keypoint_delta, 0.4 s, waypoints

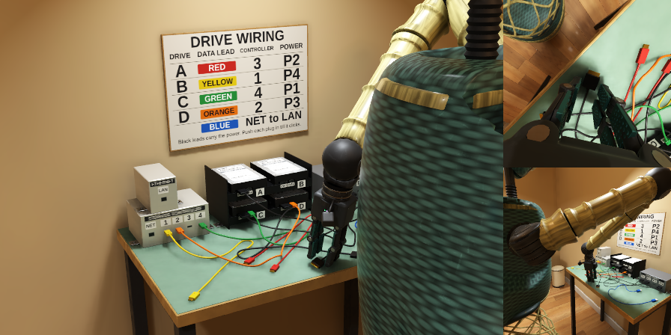R 144 591 1229, -15 98 16, -81 -21 54, 31. Base. Camera 619, -1 30 95, 100 3 0

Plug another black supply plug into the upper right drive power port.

R500507500501500501501500501 B500500500
